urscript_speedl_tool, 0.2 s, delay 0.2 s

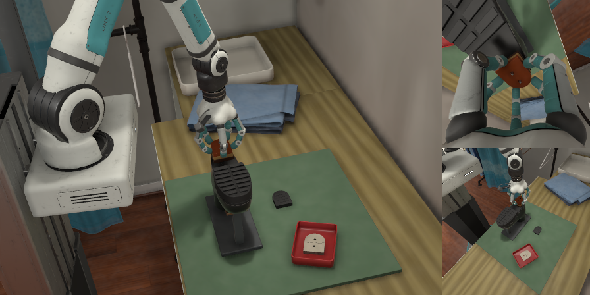R -93 947 1321, 0 100 0, -20 0 98, 61, tips 0 -38 147, 32 -10 147, 23 31 147, -23 31 147, -33 -11 147. Base. Camera 1988, -6 59 81, 100 9 0

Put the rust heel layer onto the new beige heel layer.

speedl(in_tool([-0.001, -0.004, -0.040, 0.00, 0.00, 0.00]), a=5)
rq_move(139)
set_thumb([0.000, -0.031, 0.000])
set_index([0.045, -0.016, 0.002])
set_middle([0.019, 0.023, 0.000])
set_ring([-0.019, 0.029, 0.001])
set_little([-0.045, -0.017, 0.002])
set_base([0.000, 0.000, 0.00])
